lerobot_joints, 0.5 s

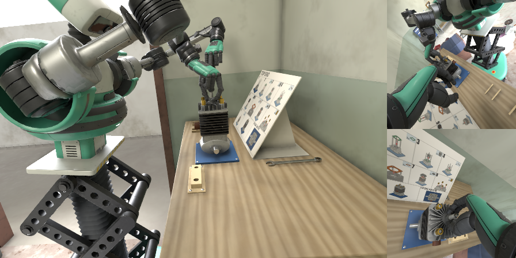R joints 122 0 -95 96 84 -102 121, 417 97 210, -1 1 -100, 87 -49 -2, 13, tips 13 33 124, 23 63 125, 5 61 124, -10 43 56, -22 41 51. L joints 114 66 -86 77 132 -110 -83, 442 344 283, 0 0 -100, 34 94 0, 20, tips 15 -30 124, 24 -65 126, 7 -64 125, -10 -40 66, -21 -39 59. Torso joints 248. Base. Camera 374 -680 347, -4 95 -30, 100 1 -9
{"right_j1.pos": 121.7, "right_j2.pos": 0.5, "right_j3.pos": -95.5, "right_j4.pos": 96.3, "right_j5.pos": 83.6, "right_j6.pos": -101.9, "right_j7.pos": 121.4, "right_grip.pos": 14, "right_thumb_x.pos": 13.3, "right_thumb_y.pos": 33.1, "right_thumb_z.pos": 123.9, "right_index_x.pos": 23.5, "right_index_y.pos": 62.7, "right_index_z.pos": 125.0, "right_middle_x.pos": 5.5, "right_middle_y.pos": 60.6, "right_middle_z.pos": 124.2, "right_ring_x.pos": -10.0, "right_ring_y.pos": 43.0, "right_ring_z.pos": 55.8, "right_little_x.pos": -21.8, "right_little_y.pos": 41.4, "right_little_z.pos": 51.1, "left_j1.pos": 113.5, "left_j2.pos": 65.7, "left_j3.pos": -85.7, "left_j4.pos": 77.2, "left_j5.pos": 132.4, "left_j6.pos": -110.5, "left_j7.pos": -82.9, "left_grip.pos": 21, "left_thumb_x.pos": 15.3, "left_thumb_y.pos": -29.6, "left_thumb_z.pos": 124.4, "left_index_x.pos": 23.6, "left_index_y.pos": -64.7, "left_index_z.pos": 125.8, "left_middle_x.pos": 6.6, "left_middle_y.pos": -64.3, "left_middle_z.pos": 125.4, "left_ring_x.pos": -9.6, "left_ring_y.pos": -40.0, "left_ring_z.pos": 66.0, "left_little_x.pos": -21.4, "left_little_y.pos": -39.2, "left_little_z.pos": 59.4, "t1.pos": 248.5, "forward.pos": 0.0, "left.pos": 0.0, "turn_left.pos": 0.0}

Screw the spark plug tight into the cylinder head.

{"right_j1.pos": 121.6, "right_j2.pos": -10.8, "right_j3.pos": -98.3, "right_j4.pos": 76.7, "right_j5.pos": 97.2, "right_j6.pos": -114.8, "right_j7.pos": 146.4, "right_grip.pos": 15, "right_thumb_x.pos": 13.7, "right_thumb_y.pos": 32.6, "right_thumb_z.pos": 123.9, "right_index_x.pos": 23.6, "right_index_y.pos": 63.8, "right_index_z.pos": 124.2, "right_middle_x.pos": 5.5, "right_middle_y.pos": 61.6, "right_middle_z.pos": 123.6, "right_ring_x.pos": -10.1, "right_ring_y.pos": 43.4, "right_ring_z.pos": 55.6, "right_little_x.pos": -21.4, "right_little_y.pos": 41.4, "right_little_z.pos": 51.1, "left_j1.pos": 113.4, "left_j2.pos": 65.7, "left_j3.pos": -85.7, "left_j4.pos": 77.2, "left_j5.pos": 132.4, "left_j6.pos": -110.4, "left_j7.pos": -83.0, "left_grip.pos": 21, "left_thumb_x.pos": 15.1, "left_thumb_y.pos": -29.5, "left_thumb_z.pos": 124.9, "left_index_x.pos": 24.2, "left_index_y.pos": -64.9, "left_index_z.pos": 125.7, "left_middle_x.pos": 6.6, "left_middle_y.pos": -64.4, "left_middle_z.pos": 125.3, "left_ring_x.pos": -9.6, "left_ring_y.pos": -40.0, "left_ring_z.pos": 66.1, "left_little_x.pos": -21.0, "left_little_y.pos": -39.3, "left_little_z.pos": 58.6, "t1.pos": 248.7, "forward.pos": 0.1, "left.pos": 0.0, "turn_left.pos": 0.0}
